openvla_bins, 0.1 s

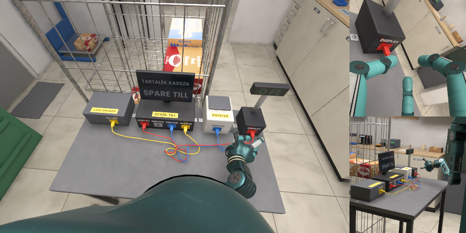R 334 108 646, 76 -29 58, 64 46 -61, 40, tips 0 -28 153, 25 14 152, -24 14 153. Base. Head 17 54. Camera 724, 0 -58 -81

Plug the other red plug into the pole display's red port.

128 129 120 128 128 128 69 128 128 128 128 128 128 128 128 128 128 128 128 128 128
